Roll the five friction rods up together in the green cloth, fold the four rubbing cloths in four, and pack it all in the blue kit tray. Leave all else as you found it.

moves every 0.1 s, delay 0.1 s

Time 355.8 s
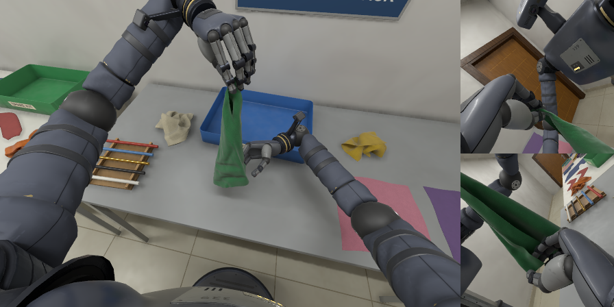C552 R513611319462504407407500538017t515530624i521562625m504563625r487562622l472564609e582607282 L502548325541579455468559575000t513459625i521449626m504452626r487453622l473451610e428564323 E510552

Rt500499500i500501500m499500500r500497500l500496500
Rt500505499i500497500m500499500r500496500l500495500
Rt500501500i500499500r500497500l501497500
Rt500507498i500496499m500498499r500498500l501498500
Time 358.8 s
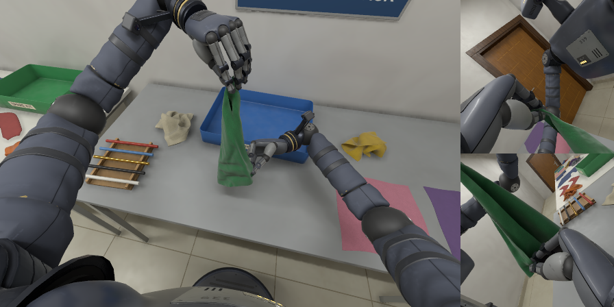C552 R517610320454517413412498547000t514543625i521552626m504549626r487547622l472549609e590606278 L501549327547581464453557568000t514459625i521449626m504452626r487453622l473451610e419565321 E510552

R516493502512510496500 L495505506501482502500
R516494501512510496500e526495485 L494505505501482502500
R516493502512510496500 L494505505501482502500
R516493502512510495500 L494506505500482503500
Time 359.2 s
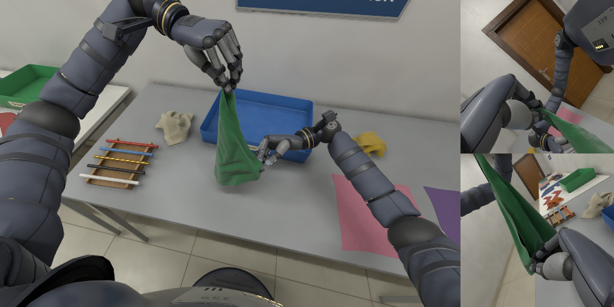C552 R524607322443536426420494559000t514543625i521552626m504549626r487547622l472549609e601605271 L498552330552583479435554553000t514459625i521449626m504452626r487453622l473451610e407566315 E510552

R515492501511510494500 L495506505500482503500
R516491501511511494500 L494507506500482502500
R517491501511511493500 L494508506500482502500
R517490501511511493500 L494509506499482503500
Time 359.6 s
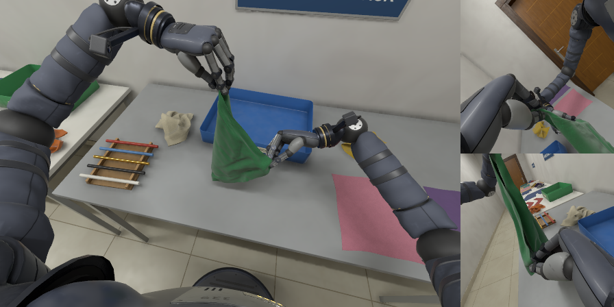C552 R531604323437553444429490570000t514543625i521552626m504549626r487547622l472549609e611601264 L496555333553585493421552533000t514459625i521449626m504452626r487453622l473451610e397566309 E510552

R516490501510510493500 L494509505499482503500e479493484
R515490501510510493500 L494509505499482503500e480492484
R515489501511511493500 L495510505499482502500e482493484
R514489502510512492500 L497510505499482502500e485493486
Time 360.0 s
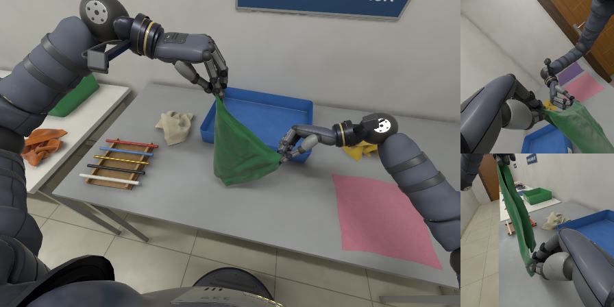C552 R538600324436567464440485578000t515543625i521552626m504549626r487547622l472549609e619597257 L493559336549587505413549509000t514459625i521449626m504452626r487453622l473451610e388563302 E510552

R513489502509511491500t502521492 L498511505499482503500e487492488
R512488502509511491500 L498511505498482503500
R512487502508512490500 L498512506498482502500
R511487502508512490500 L498512505498482502500
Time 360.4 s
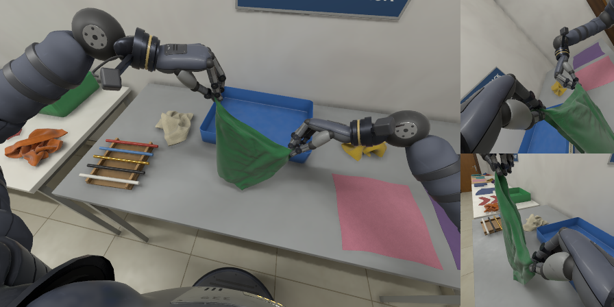C552 R543595326441580485452481586000t515543625i521552626m504549626r487547622l472549609e626590251 L492564339543589516412545484000t514459625i521449626m504452625r487453622l473451610e383560297 E510552

R510487503508512490500 L498512504498482502500
R509487503508512490500 L499513505498482502500
R509487503508512490500 L501513505498482502500
R508488503508512490500 L501512505498482501500
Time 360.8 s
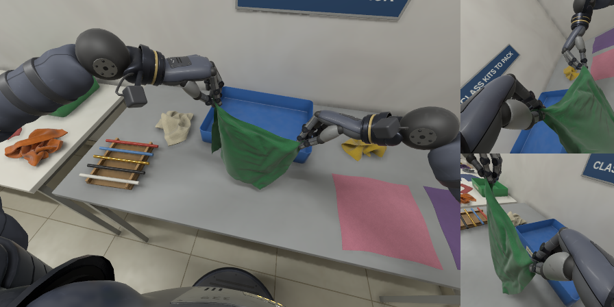C552 R548590328453588505465477591000t515543625i521552626m504549626r487547622l472549609e629585249 L492570341535591523418542460000t514459625i521449626m504452625r487453622l473451610e382559296 E510552

R507489503507512489500 L502511505498482501500
R507490503505512489500 L502511505497482501500
R507489504505512489500 L502511505497482501500
R506490504505513488500 L503511506497482500500
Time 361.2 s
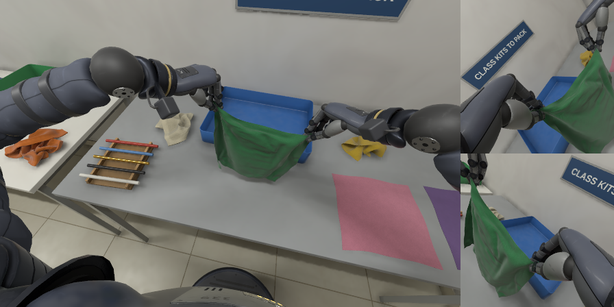C552 R552586331470593520478473594000t515543625i521552626m504549626r487547622l472549609e629582253 L492575344527592528432539438000t514459625i521449626m504452625r487453622l473451610e386560300 E510552

R505490504505513488500 L503510506497482500500
R505490504505513489500 L503510505497482501500e517503516
R505491504505512489500 L503509504498482501500e519502517
R503493503504509491500 L503506503499486501500
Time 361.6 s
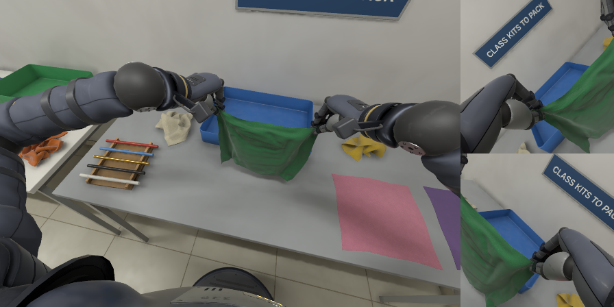C552 R555582333491594532491468594000t515543625i521552626m504549626r487547622l472549609e626581261 L493580346519593530451536421000t514459625i521449626m504452625r487453622l473451610e393563306 E510552

R502496502502506494500 L502504502499491500500
R501498501501503497500
L500501500
L500500499500500501500
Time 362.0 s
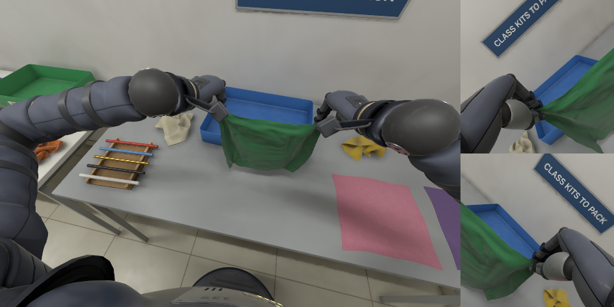C552 R556580333498594534495466594000t515543625i521552626m504549626r487547622l472549609e624580265 L493580347517594531458535416000t514459625i521450626m504452625r487453622l473451610e396563308 E510552

R500499500500500500500
R500500500
hold
hold
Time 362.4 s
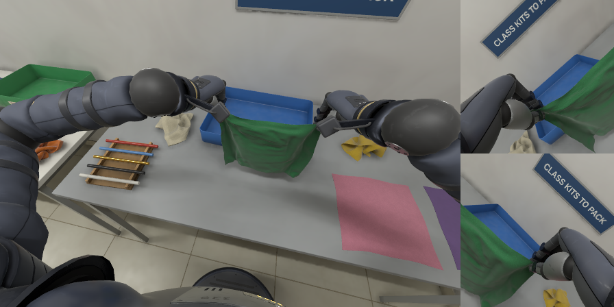C552 R556580333498594534495466594000t515543625i521552626m504549626r487547622l472549609e624580265 L493580346516594531457535416000t514459625i521450626m504452626r487453622l473451610e396563309 E510552

hold
hold
hold
hold
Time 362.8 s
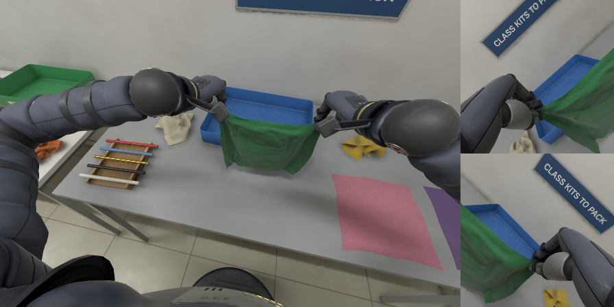C552 R556580333498594534495466594000t515543625i521552626m504549626r487547622l472549609e624580265 L493580347516594531457535416000t514459625i521450626m504452625r487453622l473451610e396563309 E510552

hold
hold
hold
hold
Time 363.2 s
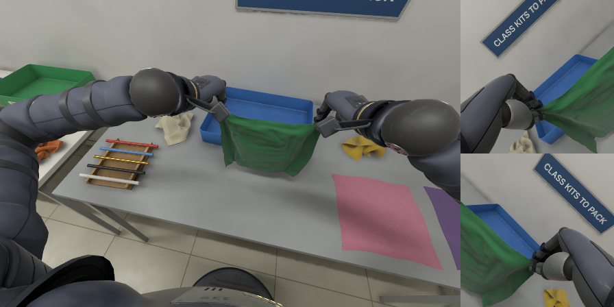C552 R556580333498594534495466594000t515543625i521552626m504549626r487547622l472549609e624580265 L493580347516594531457535416000t514459625i521449626m504452626r487453622l473451610e396563309 E510552

hold
hold
hold
hold
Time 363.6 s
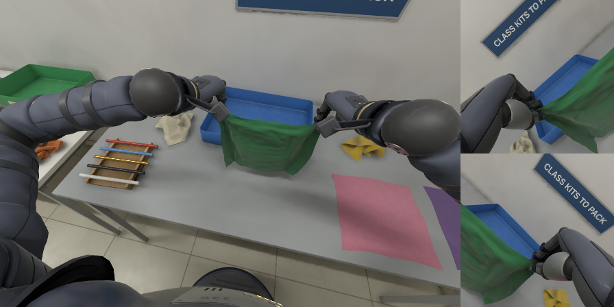C552 R556580333498594534495466594000t515543625i521552626m504549626r487547622l472549609e624580265 L493580347516594531457535416000t514459625i521449626m504452626r487453622l473451610e396563309 E510552

hold
hold
hold
hold
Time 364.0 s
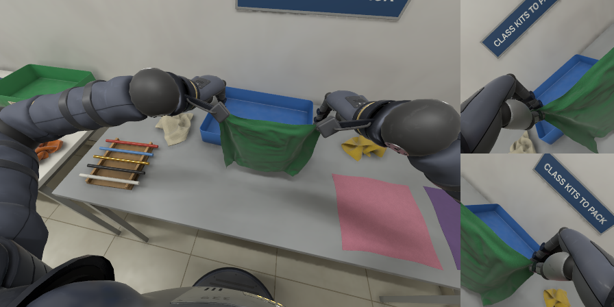C552 R556580333498594534495466594000t515543625i521552626m504549626r487547622l472549609e624580265 L493580347516594531457535416000t514459625i521449626m504452626r487453622l473451610e396563309 E510552

hold
hold
hold
hold
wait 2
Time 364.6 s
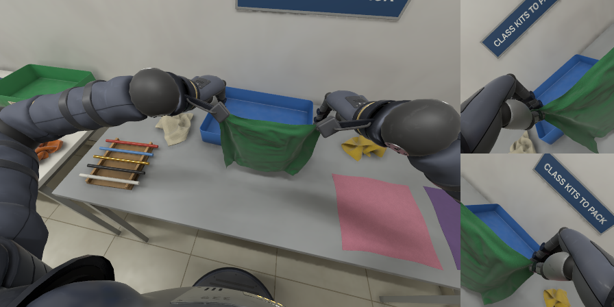C552 R556580333498594534495466594000t515543625i521552626m504549626r487547622l472549609e624580265 L493580347516594531457535416000t514459625i521449626m504452626r487453622l473451610e396563309 E510552

hold
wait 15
R502501508500499500500 L501502508500501500500
R505503516500498500500 L502504517500502500500
R508507523500497500500 L503507525499503500500
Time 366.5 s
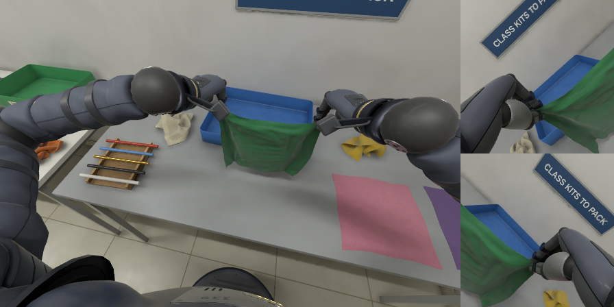C552 R557581337498594534493466594000t515543625i521553626m504549626r487547622l472549609e624581265 L494581350516594531456535417000t514459625i521449626m504452626r487453622l473451610e396564309 E510552

R509510527500496500500 L503510529499505500500
R509514526500495501500 L503514528500506500500
R508519522501494501500 L502518523501506499500
R505525512501494500500 L501525513501506499500
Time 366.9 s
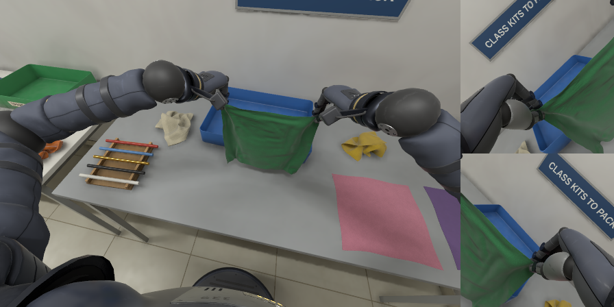C552 R560587347495594534487466593000t515543625i521552626m504549626r487547622l472549609e624583262 L495587361519594528449534421000t514459625i521449626m504452626r487453622l473451610e397567308 E510552

R501529502502494500500e505507483 L499529503501506499500
R500531496502495500500 L498531497502505499500
R500531494502496501500 L498531493502504499500e493512490
R498531491503495501500 L498531490502504498500e491511488
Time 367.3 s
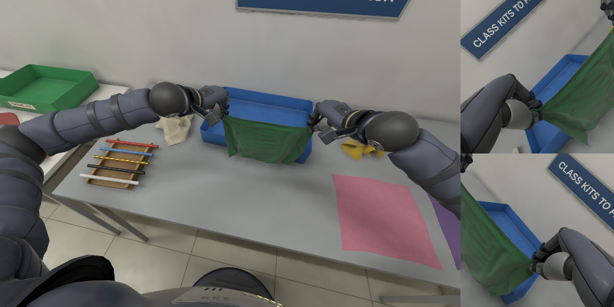C552 R560600347492593535480464591000t515543625i521552626m504549626r487547622l472549609e626587255 L495601361522593529444536426000t514459625i521449626m504452626r487453622l473451610e394572304 E510552

R498529488504495501500 L497529489503505497500
R497526483504495501500 L496526483503505497500
R495523478504495501500 L494523479503505497500
R495520475504495502500 L494520476503505497500
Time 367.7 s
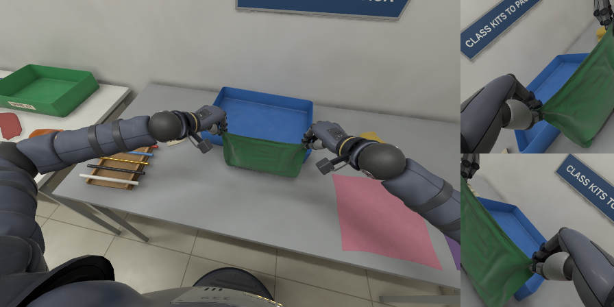C552 R559612341488591540473458587000t514543625i521552626m504549626r487547622l472549609e628590244 L494612354528591531440542432000t514459625i521449626m504452626r487453622l473451610e389578297 E510552

R495518474504495502500 L494519474503505497500
R495518473503495501500 L494518473503505497500
R494518473503495501500 L493518473502505497500
R495518474504495501500 L493518474502505497500
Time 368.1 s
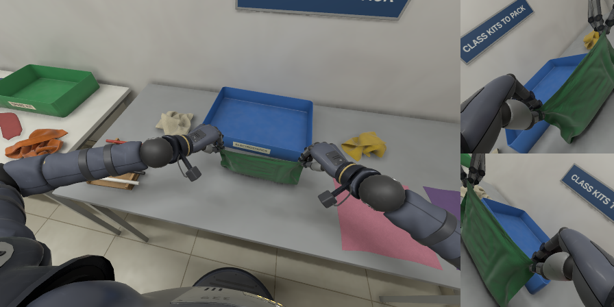C552 R556620329482588544468453582000t514543625i521552626m504549626r487547622l472549609e630590232 L491620343534588532437547438000t513459625i521449626m504452626r487453622l473451610e383582287 E510552

R495519475504495502500 L493518475503505497500
R495520475505495503500 L494519476504504496500
R495521475506495503500 L494521476504504495500
R495521475507496503500 L494521476504505494500
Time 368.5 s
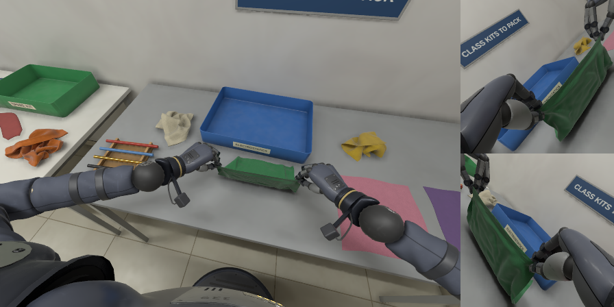C552 R554628318476584549464446576000t514543625i521552626m504549626r487547622l472549609e629592219 L489629332542584534436554445000t513459625i521450626m504451626r487453622l473451610e379587276 E510552

R495521475507496504500 L494521476505505493500
R495522475506495504500 L494521475505504493500
R495522475506495503500 L494521474505504494500
R496521474507496503500 L494521475504505495500
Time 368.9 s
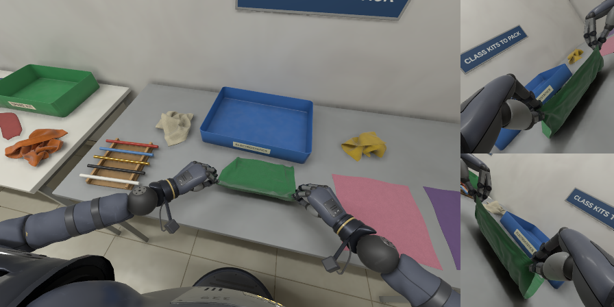C552 R552637308468577555462436567000t514542625i521552626m504549626r487547622l472549609e621599202 L487637322552577537438564454000t513459625i521450626m504451626r487453622l473451610e379598256 E510552

R496521474507496504500 L493522475504504494500
R496521474506496504500 L492522475505504493500
R495520474507496504500 L492521474505504493500e533525436
R495520475508495505500 L493520475505504493500e533518448
